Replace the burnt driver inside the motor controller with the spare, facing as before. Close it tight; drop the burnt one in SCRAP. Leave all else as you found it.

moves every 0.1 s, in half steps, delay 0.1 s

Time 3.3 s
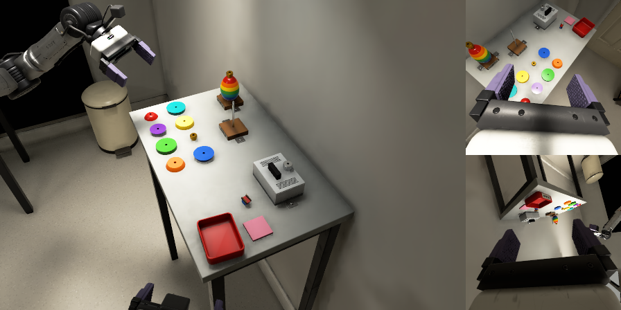C544 R479637312507563577403487520094e438659225 L441623451574553458446509416094e341646482

hold
B505500500
B518500500
B533500500
B542501500
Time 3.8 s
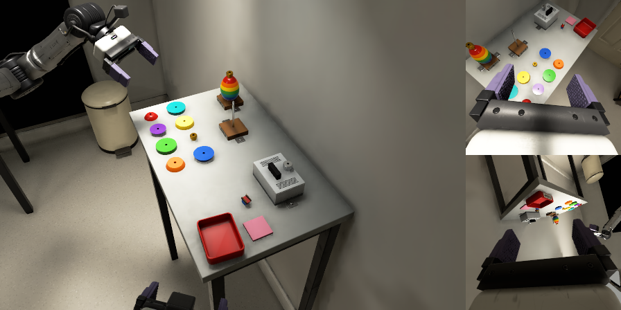C544 R487637315507563577403487520094e445659228 L449623455574553458446509416094e348646485

B540501500
B527500500
hold
hold
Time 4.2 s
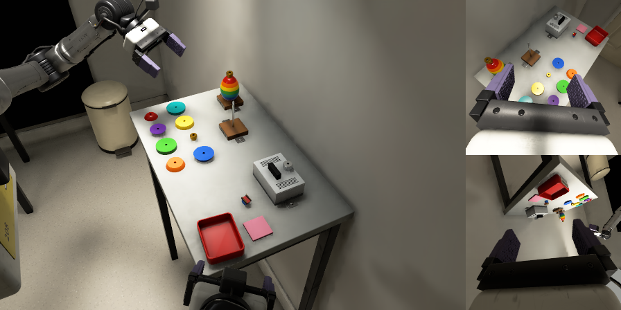C544 R498636320507563577403488519094e456659233 L460623460574553458446509416094e359646491

hold
hold
hold
hold
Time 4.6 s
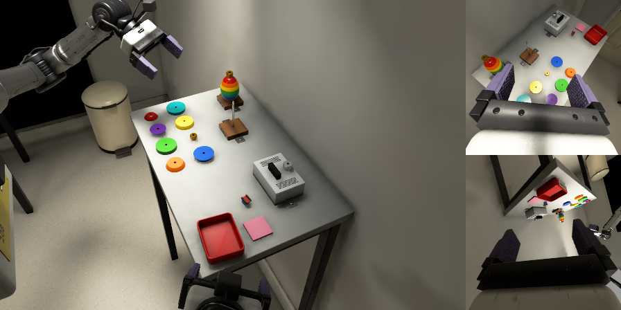C544 R496637320507563577403487520094e455659233 L458623459574553458446509416094e358646490

hold
hold
hold
R506502513496500500460
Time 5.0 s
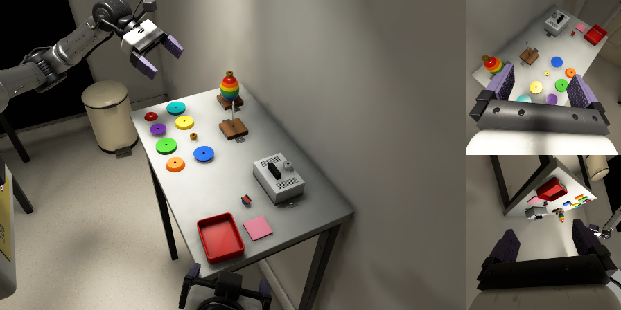C544 R496637320507563577403487520094e455659233 L458623459574553458446509416094e358646490

R511504528491498499460
R521508550485496498460
R529512571479496496500e579482559
R534512586474496496460e589490589
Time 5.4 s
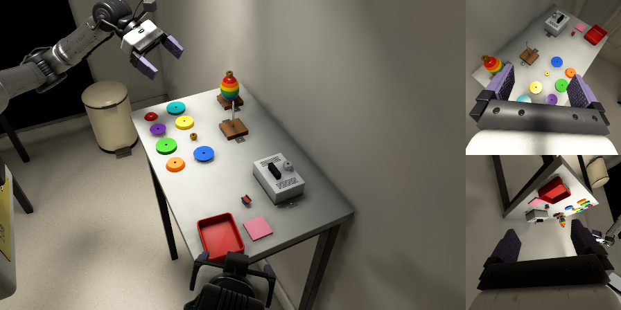C544 R500639330507571570402491518081e467655240 L458623459574553458446509416094e358646490

R536514592473494498463e587492607
R536514592473492498500
R536514592472492497500
R536514592472494497500
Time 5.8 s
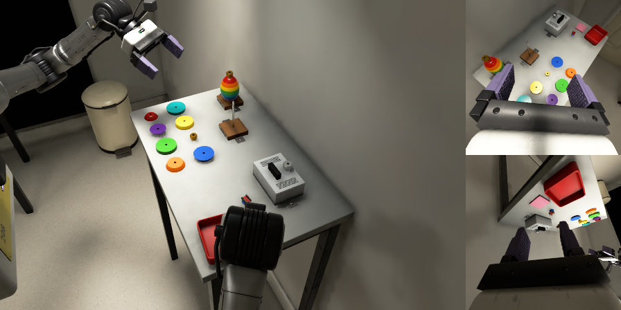C544 R508642350505584553401496514045e485652264 L458623459574553458446509416094e359646490

R536514592473494498500e553458598
R536514592472492500500e549438588
R537512590472492500500e544430592
R537512590472492500500e536430595
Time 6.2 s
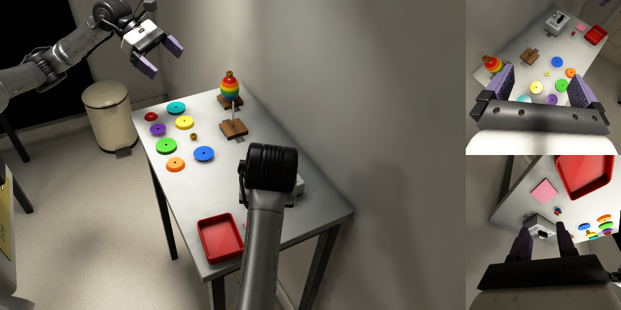C544 R517645373503595532400500508044e495640285 L458623459574553458446509416094e358646490

R536514592474492501500e525440606
R536512592474492501500e514440612
R534512591474492501500e504440617
R534512586474492501500e491448623
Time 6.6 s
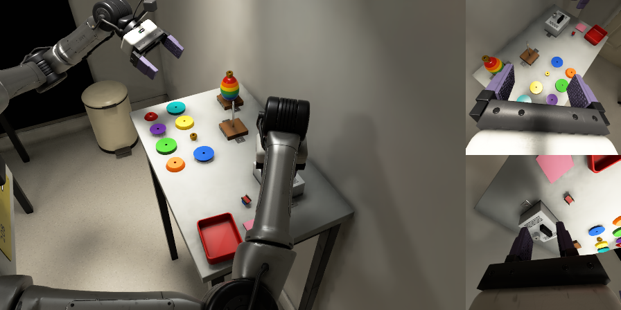C544 R523648390501599514400500503044e499627310 L458623459574553458446509416094e358646490

R531512580477492500500e480454621
R522508560484494500500
R513506536490496501500
R507504516
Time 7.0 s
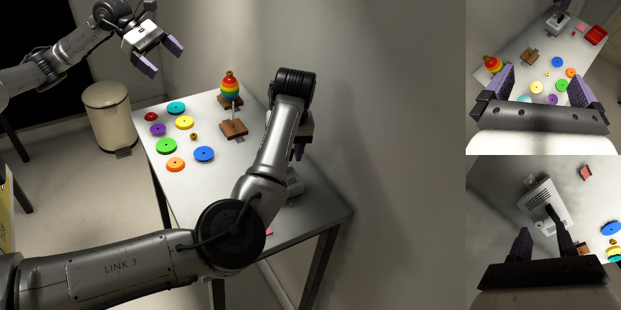C544 R529649403500600500400500498044e494619330 L458623460574553458446509416094e358646490

hold
hold
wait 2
R500504500500500500482
R502508501
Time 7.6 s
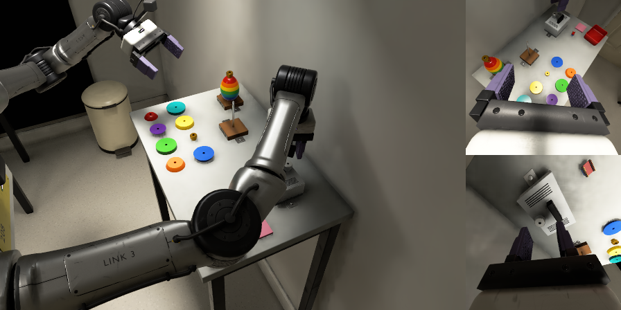C544 R529649404500600500400500498044e494619331 L458623459574553458446509416094e358646490

R503512502
R503516502
R506520501
R506522501
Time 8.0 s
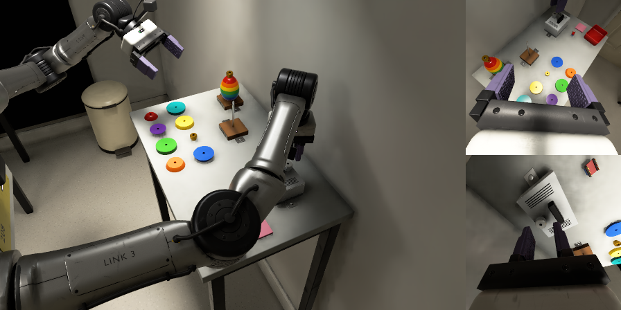C544 R530653404500600500400500498026e494620332 L458623459574553458446509416094e358646490

R505522503
R503522502
R503522499
R503520499
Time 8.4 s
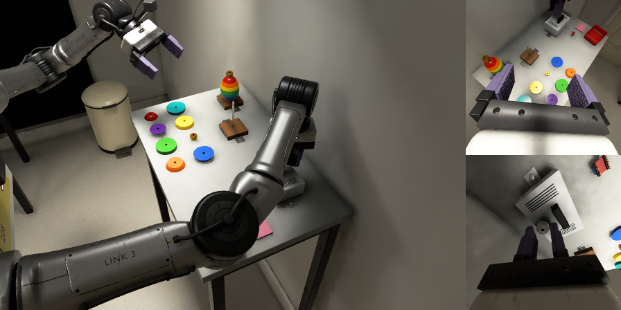C544 R531657404500600500400500498026e493622333 L458623459574553458446509416094e358646490

R502516501
R500510500
R500504500
hold
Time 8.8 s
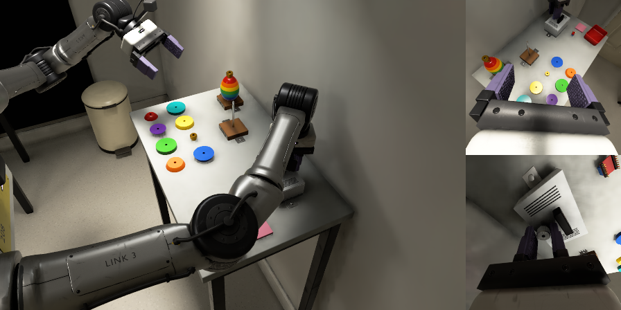C544 R531660404500600500400500498026e493623333 L458623459574553458446509416094e358646490

R500500500500500500474
hold
hold
hold
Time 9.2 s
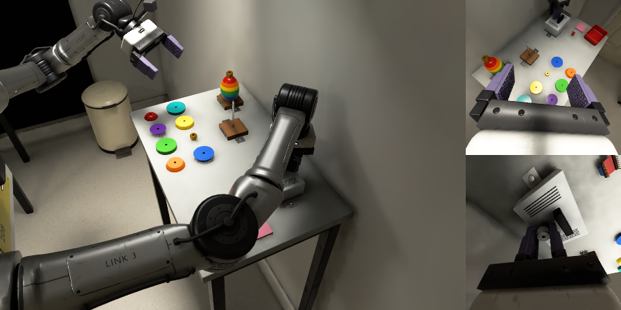C544 R531660404500600500400500498021e493623333 L458623459574553458446509416094e358646490

hold
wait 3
R500500500501456498500
R500500500501412498500
R503500499500394500500
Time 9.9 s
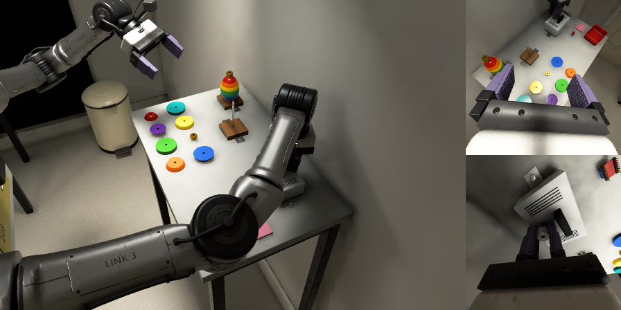C544 R531660404500600500406500466021e493623332 L458623459574553458446509416094e358646490

R503500499500402500510
R503500499500438500504
R502500501500484500500
R501500503500540500500
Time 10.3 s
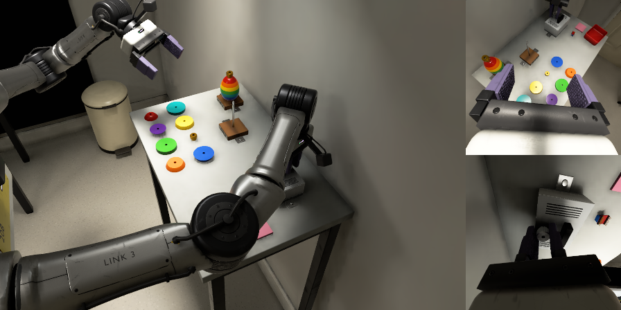C544 R531660404500600500431500427030e493621332 L458623459574553458446509416094e358646490

R497500501500574500500
R495498497500556500500
R494496499
R487498513e495506511
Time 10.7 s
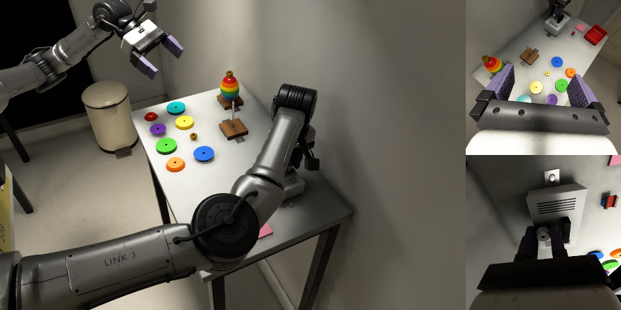C544 R530660404500600500409500458025e494622331 L458623459574553458446509416094e358646490

R483498527e490502529
R491500530
R505500515
R526500469500500500500
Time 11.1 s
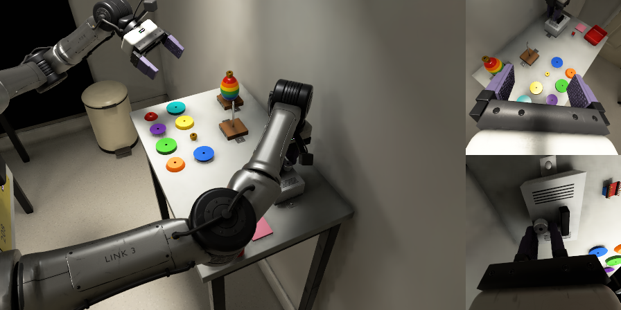C544 R529660409500600500409500458024e491621336 L458623460574553458446509416094e358646490

R537500431
R527500437
R501500475
R473500537
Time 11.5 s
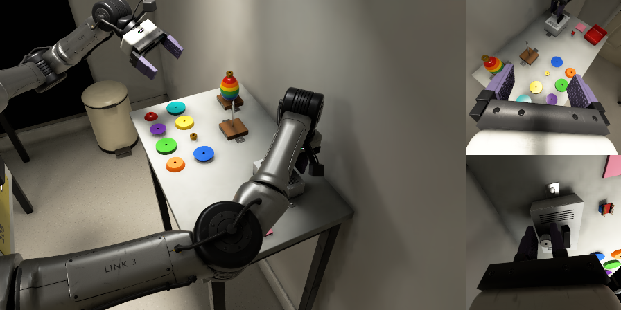C544 R533660398500600500409500458024e495623327 L458623459574553458446509416094e358646490

R462500578
R474500566
R501500522
R531500460
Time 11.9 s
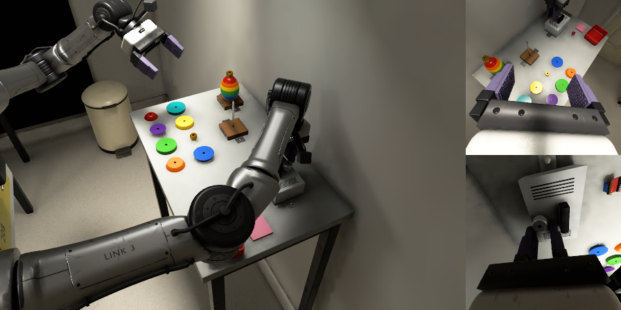C544 R528660410500600500409500458024e491621337 L458623460574553458446509416094e358646490

R540498423
R529498433
R503498476
R473500537
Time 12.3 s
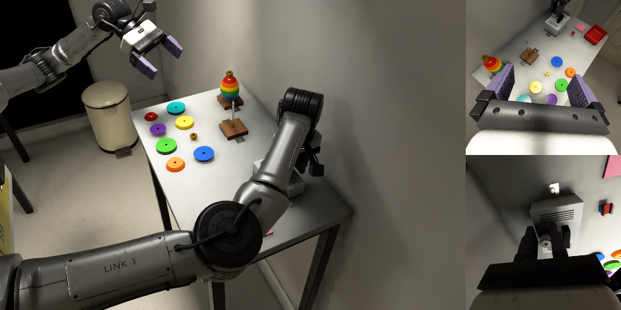C544 R534660398500600500409500458024e495622327 L458623459574553458446509416094e358646490

R461502577
R475502564
R501500522
R531498460
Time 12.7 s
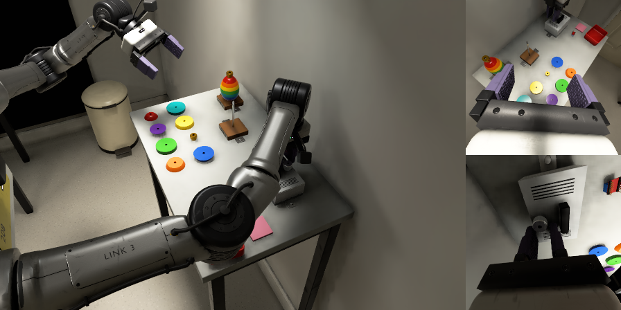C544 R529660410500600500409500458024e491621337 L458623460574553458446509416094e358646490

R540498423e526514434
R529498433
R503500476
R473500537
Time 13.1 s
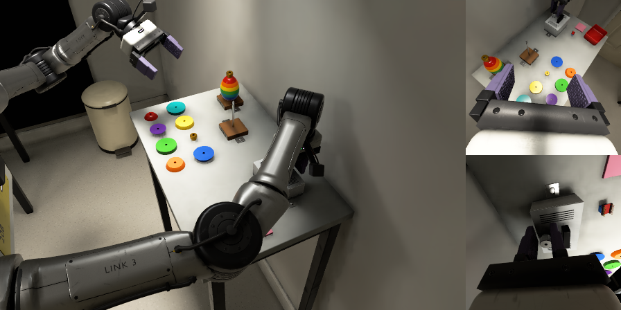C544 R534660398500600500409500458024e495623327 L458623459574553458446509416094e358646490

R461502577
R475500564
R501500522
R531500460
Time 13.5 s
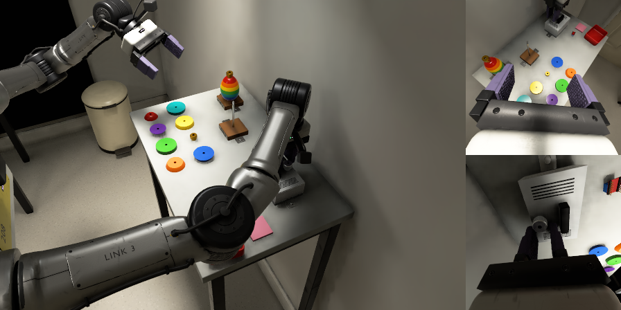C544 R528660410500600500409500458024e491621337 L458623460574553458446509416094e358646490

R540500423
R529500433
R503498476
R473500537
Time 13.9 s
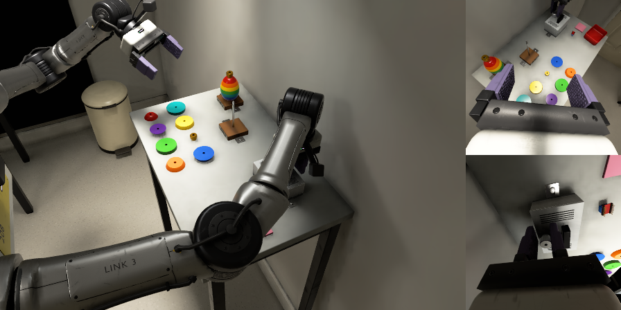C544 R533660399500600500409500458024e495623327 L458623459574553458446509416094e358646490

R461502577
R475500564
R502500520
R531500460
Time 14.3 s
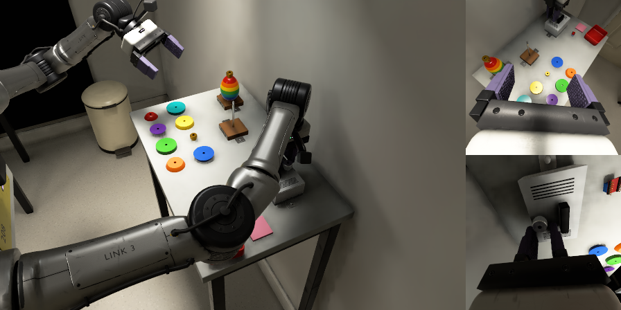C544 R528660410500600500409500458024e491621337 L458623460574553458446509416094e358646490

R540500423
R529500433
R503498476
R472500539
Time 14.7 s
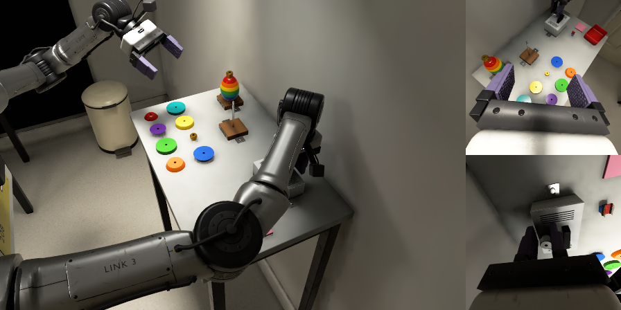C544 R534660398500600500409500458024e495622327 L458623459574553458446509416094e358646490

R460502578
R475500564
R502500520
R531500460
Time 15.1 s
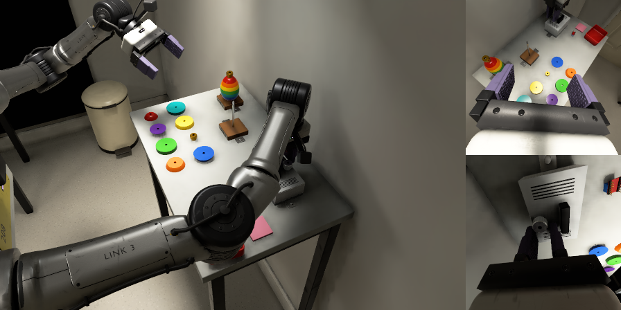C544 R528660410500600500409500458024e491621337 L458623460574553458446509416094e358646490

R540498423e526512434
R529498433e521518438
R502500473e510512468
R480502518
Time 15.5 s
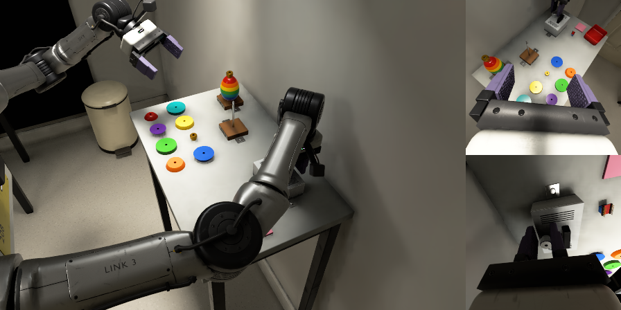C544 R534660398500600500409500458024e495623327 L458623459574553458446509416094e358646490

R477500538
R489500530
R500500512
R503500502
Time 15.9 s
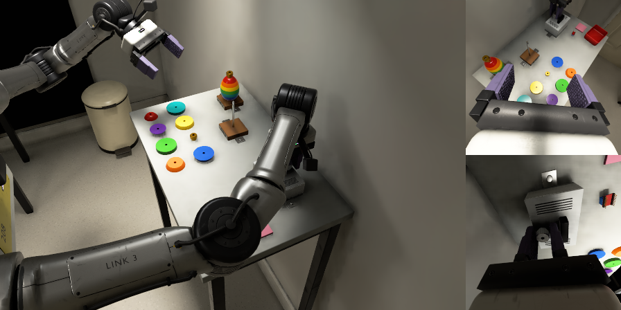C544 R531660404500600500409500458024e493622332 L458623460574553458446509416094e358646490

hold
hold
R500500500500500500476
hold
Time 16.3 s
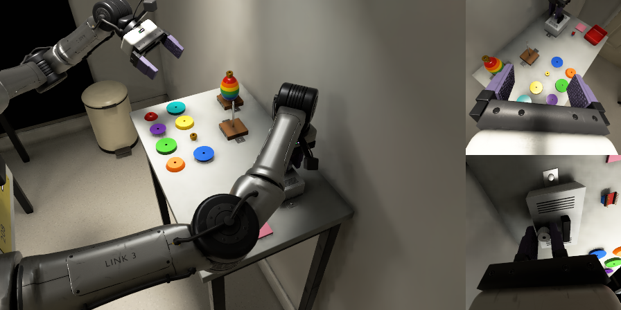C544 R531660404500600500409500458024e493622332 L458623459574553458446509416094e358646490

hold
hold
hold
hold
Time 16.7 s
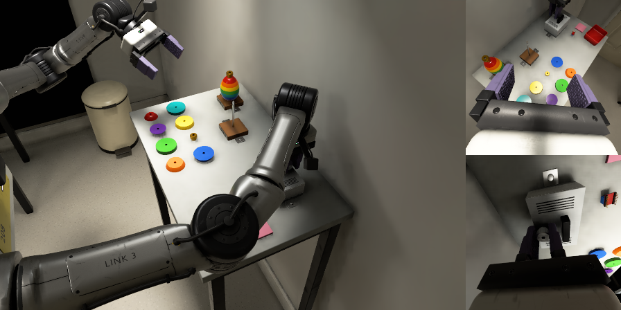C544 R531660404500600500409500458021e493622332 L458623459574553458446509416094e358646490

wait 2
R502500501500454500500 L510504492500496504472
R502500501500408500500 L523508481500492507500
R502500501500390500500 L540516466499486513500
R502500501500390500500 L554522453498480520500
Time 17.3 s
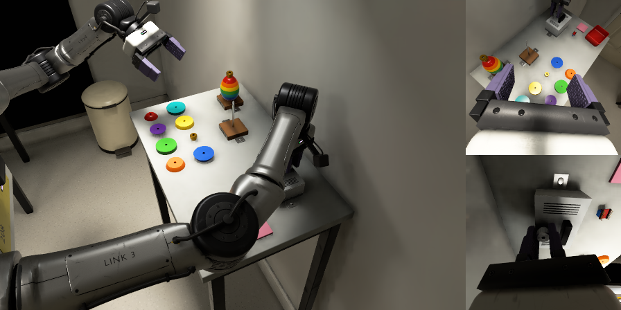C544 R531660404500600500436500423021e494621332 L461624457573556461450506414094e365646490

R502500501500390500500 L564526445498474522500
R502500501500396500500 L569528441498472522500
R502494501501436498500 L569528441498472520500
R501484498503478499500 L569526441499470521500
